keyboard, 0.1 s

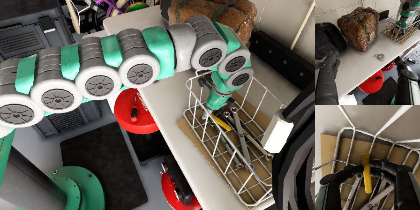R 155 595 450, -7 99 12, 71 -3 70, 11, tips 0 -16 129, 12 11 131, -12 12 131. L -209 315 789, 82 57 -8, -19 13 -97, 126, tips 0 75 145, 12 -74 147, -12 -74 147. Camera 1385, -4 76 65, 100 5 0

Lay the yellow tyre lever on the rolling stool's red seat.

R> d1 r19 s1 l1 x11
